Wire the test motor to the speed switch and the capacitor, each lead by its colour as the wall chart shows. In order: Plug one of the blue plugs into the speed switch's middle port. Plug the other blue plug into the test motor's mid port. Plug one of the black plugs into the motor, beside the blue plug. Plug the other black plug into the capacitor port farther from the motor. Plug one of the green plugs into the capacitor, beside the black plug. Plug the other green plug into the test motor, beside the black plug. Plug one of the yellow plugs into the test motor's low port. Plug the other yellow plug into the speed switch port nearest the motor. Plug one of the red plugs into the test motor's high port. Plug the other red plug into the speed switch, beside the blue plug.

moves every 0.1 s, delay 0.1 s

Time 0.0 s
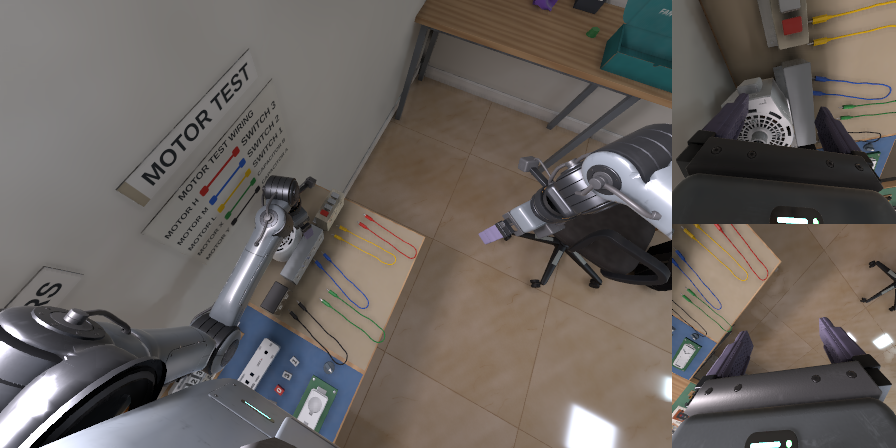C569 R594644301498600505591499542094e606552229 L470698326506600499563496423094e434652243

hold
R500501500
R498504501501499501500
R494508502502498502500
R490514503502497502500
R487520505504496503500
R483524506505495505500
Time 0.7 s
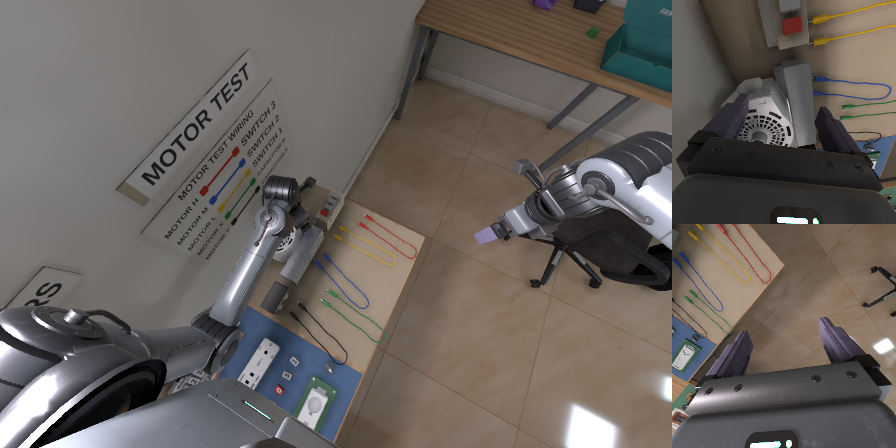C569 R590650303495599509589501546094e607556229 L470698326506600499563496423094e434652243

R479528505506495506500
R475530506508495507500e507528493
R471532506509495508500e507533492
R469534506510496509500
R466533506512497509500
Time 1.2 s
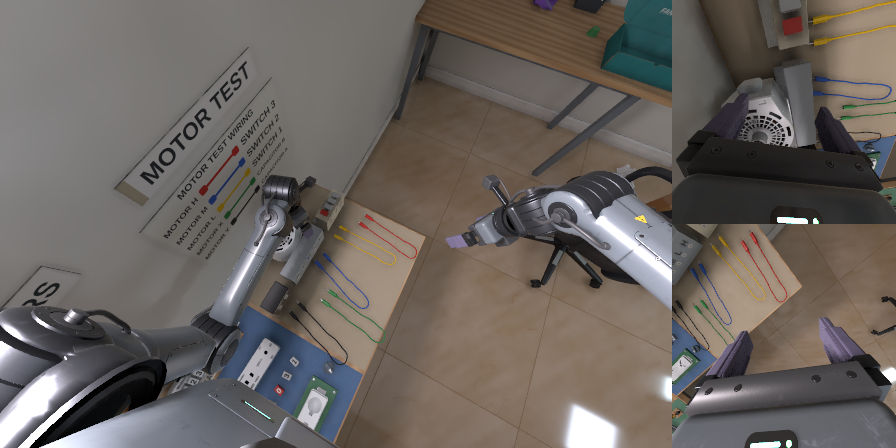C569 R576667307480595522583505555094e610570226 L470698326506600499563496423094e433652243

R465532503513498510500e505536485
R464530502513500510500e504539481
R466527501514502510500e503539479
R468523499515504509500e502538476
R472520497514507509500e501537473
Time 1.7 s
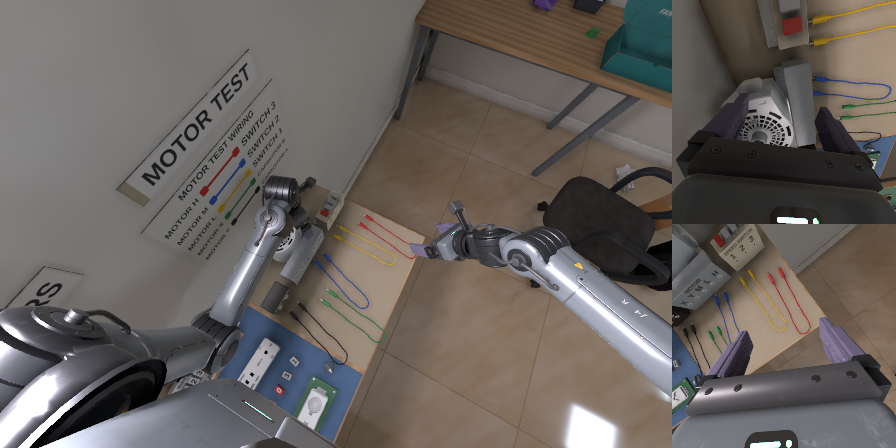C569 R557683308465582545583506555094e611591216 L470698326506600499563496423094e434652243

R477517495514509508500e499536471
R483514492513511507500e497535468
R490512489512514507500e496533465
R497511486510516506500e495530464
R504510482508517504500e494526463
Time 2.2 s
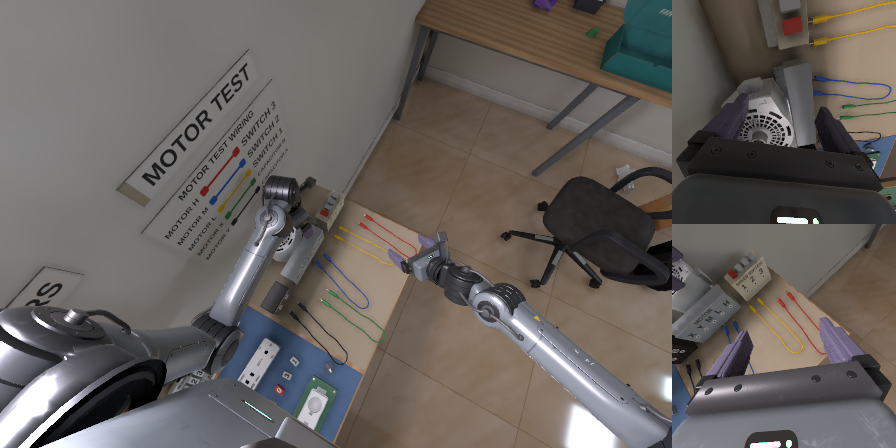C569 R549691303468565569593507536094e609609199 L470698326506600499563495423094e434652243

R510509479507518502500e493523463
R515509475505519502500e493520464
R519509471503519501500e492516464
R522509468502519500500e492513465
R524510465500519499500e492510467
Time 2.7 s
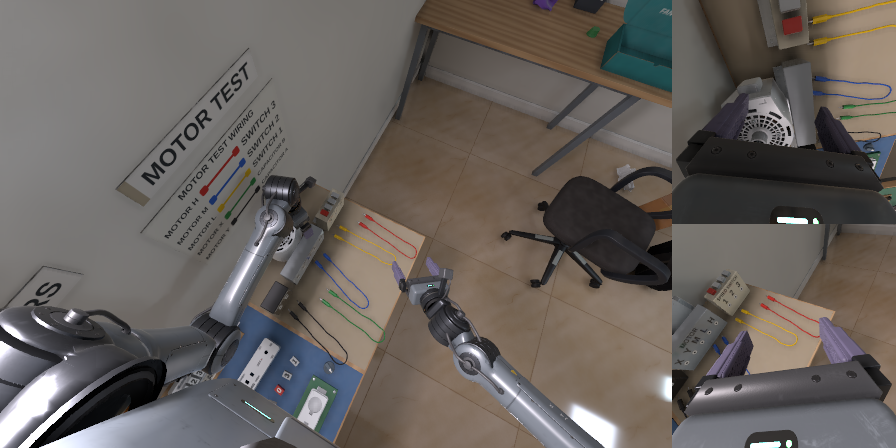C569 R557695288494558581600507502094e605619179 L470698326506600499563495423094e434652243

R524510463498519499500e492508469
R524508462498518499500e492505471
R523508462497516499500e493503473
R521507462496515499500e493501476
R519506465496513498500e494501479
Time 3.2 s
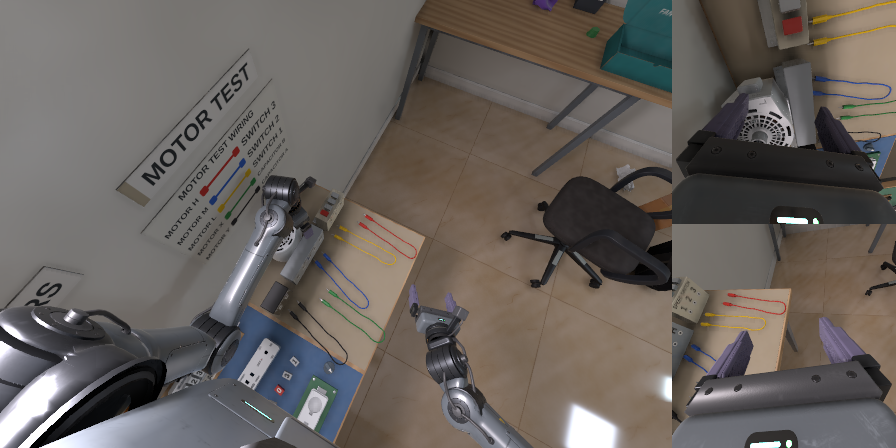C569 R569700269518562576596505473094e601621164 L470698326506600499563495423094e434652243

R516505468497511498500e495500482
R514505471497510499500e496500485
R512503475497509499500e496499487
R509502481497506499500e497499490
R505502487498504500500
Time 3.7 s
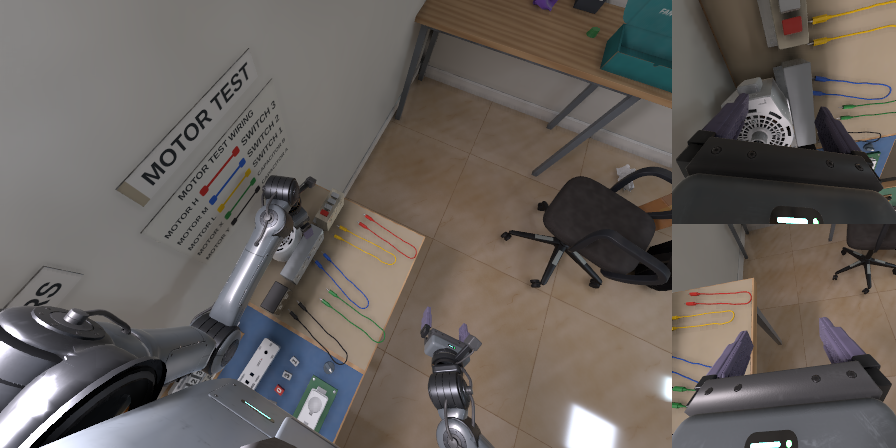C569 R577702253534566567589501455094e599620156 L470698326506600499563496423094e434652243

R503501493499502500500
hold
hold
hold
B501497502
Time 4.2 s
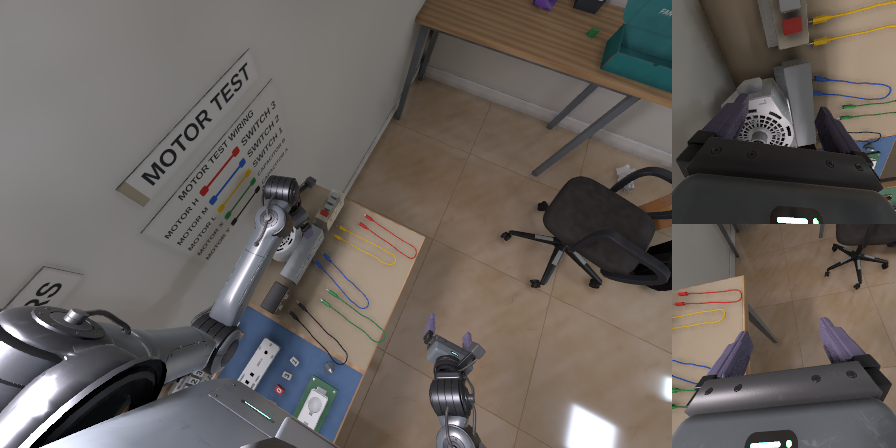C569 R578702250535567565588500452094e599620155 L470698326506600499563496423094e434652243

B503490508
B506479518
B509467527
B512457534
B514450540
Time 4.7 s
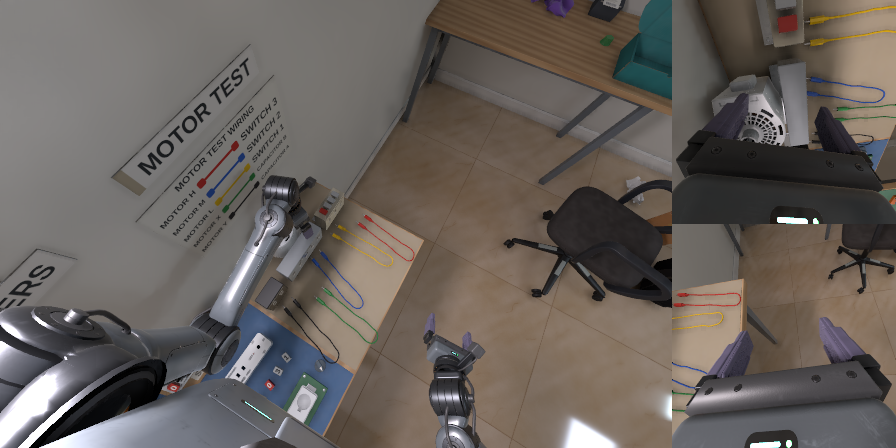C569 R578702250535567565588500452094e596620154 L470698326506600499563495423094e432652244

B516444546
B518440549
B519438550
B519439550
B518442549
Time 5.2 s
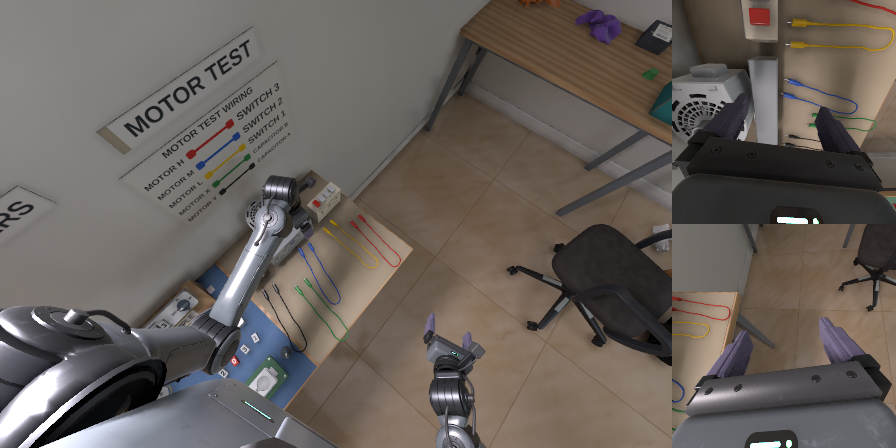C569 R578702250536567565588500452094e595620154 L470698326507600499563495423094e431652245

B516446545
B514453539
B511460532
B508470524
B505481516
